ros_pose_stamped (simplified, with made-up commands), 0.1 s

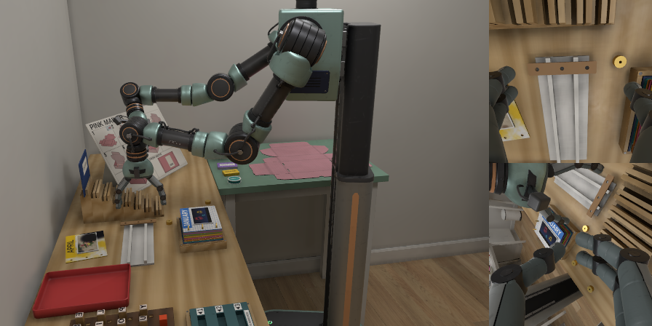R 570 3 210, -34 68 -65, 58 -40 -71, 11, tips 0 -14 146, 12 13 147, -12 14 147. L 549 144 90, 3 -9 -100, -98 -18 -1, 118, tips 0 68 145, 12 -66 147, -12 -67 147. Base. Camera 132 1413 668, 7 -94 -33, -100 -7 -1
right_pose: {position: {x: 0.5703, y: 0.0032, z: 0.2100}, orientation: {x: -0.836, y: -0.358, z: 0.023, w: 0.415}}
right_gripper: {position: 0.0107}
right_thumb: {thumb_x: 0.0000, thumb_y: -0.0143, thumb_z: 0.1457}
right_index: {index_x: 0.0115, index_y: 0.0134, index_z: 0.1467}
right_middle: {middle_x: -0.0115, middle_y: 0.0135, middle_z: 0.1469}
left_pose: {position: {x: 0.5491, y: 0.1442, z: 0.0896}, orientation: {x: 0.768, y: -0.639, z: 0.038, w: 0.026}}
left_gripper: {position: 0.1179}
left_thumb: {thumb_x: 0.0000, thumb_y: 0.0682, thumb_z: 0.1453}
left_index: {index_x: 0.0115, index_y: -0.0665, index_z: 0.1470}
left_middle: {middle_x: -0.0115, middle_y: -0.0672, middle_z: 0.1466}
base: {forward: 0.0000, left: 0.0000, turn_left: 0.000}

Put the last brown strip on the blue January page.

right_pose: {position: {x: 0.5704, y: 0.0032, z: 0.2099}, orientation: {x: -0.836, y: -0.359, z: 0.022, w: 0.415}}
right_gripper: {position: 0.0104}
right_thumb: {thumb_x: 0.0000, thumb_y: -0.0137, thumb_z: 0.1456}
right_index: {index_x: 0.0115, index_y: 0.0132, index_z: 0.1467}
right_middle: {middle_x: -0.0115, middle_y: 0.0136, middle_z: 0.1469}
left_pose: {position: {x: 0.5630, y: 0.1383, z: 0.0651}, orientation: {x: 0.765, y: -0.642, z: 0.041, w: 0.022}}
left_gripper: {position: 0.1174}
left_thumb: {thumb_x: 0.0000, thumb_y: 0.0688, thumb_z: 0.1454}
left_index: {index_x: 0.0115, index_y: -0.0664, index_z: 0.1471}
left_middle: {middle_x: -0.0115, middle_y: -0.0665, middle_z: 0.1462}
base: {forward: 0.0000, left: 0.0002, turn_left: 0.000}
